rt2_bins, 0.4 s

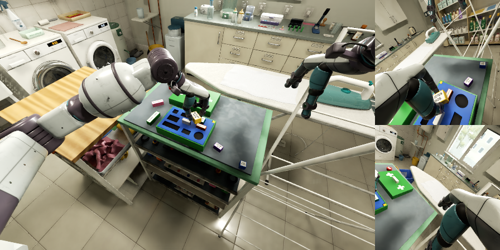R 606 -282 277, 0 0 -100, 100 0 0, 119, tips 21 -14 152, 30 130 154, 6 130 155. L 631 36 122, -12 -2 -99, -57 82 5, 13, tips 22 -34 153, 23 -79 154, 9 -54 81. Camera 194 11 574, 64 9 -77, 14 -99 0

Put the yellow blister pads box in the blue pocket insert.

0 128 128 128 128 128 128 0 128 128 128 128 128 128 128 128 128 144 192 127 146 139 231 255 128 128 128 128 128 128 128 127 128
